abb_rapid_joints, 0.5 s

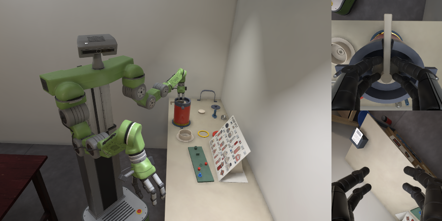R joints 3 22 83 30 123 145 -56, 640 -223 427, 40 -2 -91, -91 7 -41, 64, tips 19 -40 146, 18 40 146, -18 40 146, -18 -40 146. L joints 97 43 42 19 136 129 -15, 14 791 226, 3 2 -100, -62 78 0, 15, tips 19 16 146, 18 -15 146, -18 -20 146, -18 19 147. Torso joints 717. Base. Camera 1015 -594 1086, -56 66 -49, 75 66 2
T_ROB_R: MoveAbsJ [3.0,22.2,83.1,29.9,123.0,144.5,-56.1], vmax, fine, tool0;
T_ROB_R: g_MoveTo 64.0;
T_ROB_R: Set_thumb [19.0,-39.8,146.5];
T_ROB_R: Set_index [18.4,40.2,146.2];
T_ROB_R: Set_middle [-18.4,39.8,146.2];
T_ROB_R: Set_ring [-18.4,-40.1,146.2];
T_ROB_L: MoveAbsJ [97.4,42.9,41.8,19.2,136.0,128.8,-14.7], vmax, fine, tool0;
T_ROB_L: g_MoveTo 14.6;
T_ROB_L: Set_thumb [18.6,15.6,146.2];
T_ROB_L: Set_index [18.4,-15.0,146.0];
T_ROB_L: Set_middle [-18.4,-19.6,146.5];
T_ROB_L: Set_ring [-18.4,19.2,146.5];
Set_torso [717.0];
Set_base [0.0,0.0,0.0];

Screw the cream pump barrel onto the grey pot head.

T_ROB_R: g_MoveTo 64.2;
T_ROB_R: Set_thumb [19.0,-40.0,146.5];
T_ROB_R: Set_index [18.4,39.9,146.2];
T_ROB_R: Set_middle [-18.4,40.0,146.2];
T_ROB_R: Set_ring [-18.4,-41.2,146.2];
T_ROB_L: MoveAbsJ [97.4,42.9,41.9,19.3,136.0,128.8,-14.7], vmax, fine, tool0;
T_ROB_L: g_MoveTo 30.1;
T_ROB_L: Set_thumb [18.6,22.9,146.3];
T_ROB_L: Set_index [18.4,-23.3,146.2];
T_ROB_L: Set_middle [-18.4,-23.3,146.6];
T_ROB_L: Set_ring [-18.4,23.4,146.5];
Set_base [0.0,-0.1,0.0];
